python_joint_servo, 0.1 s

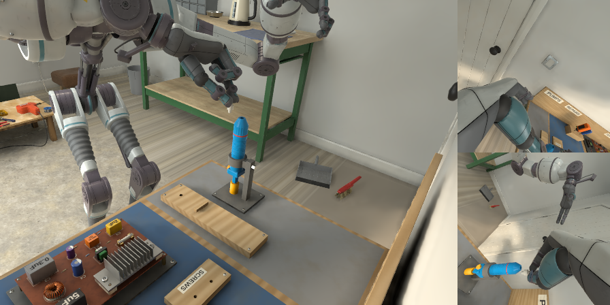R joints 150 46 -107 117 86 -22 -30, 746 22 260, 68 22 -70, -15 97 17, 0, tips 21 47 154, 25 68 155, 9 55 84. L joints 76 61 2 126 77 -81 104, 667 300 401, 36 -84 -40, -83 -48 27, 119, tips 21 14 152, 30 -130 154, 6 -130 154. Torso joints 289. Camera 1217 -395 488, -64 58 -50, 64 77 8
right.servo_j([2.613, 0.806, -1.864, 2.038, 1.505, -0.388, -0.524])
right.gripper.move(0.000)
right.move_thumb(0.021, 0.047, 0.154)
right.move_index(0.025, 0.068, 0.155)
right.move_middle(0.009, 0.055, 0.084)
left.servo_j([1.333, 1.073, 0.029, 2.196, 1.350, -1.415, 1.815])
left.gripper.move(0.119)
left.move_thumb(0.021, 0.014, 0.152)
left.move_index(0.030, -0.130, 0.154)
left.move_middle(0.006, -0.130, 0.154)
torso.move(0.289)

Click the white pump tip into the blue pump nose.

right.servo_j([2.606, 0.762, -1.854, 2.009, 1.474, -0.385, -0.483])
right.move_thumb(0.022, 0.052, 0.152)
right.move_index(0.026, 0.063, 0.154)
right.move_middle(0.009, 0.055, 0.083)
left.servo_j([1.333, 1.072, 0.028, 2.196, 1.350, -1.414, 1.815])
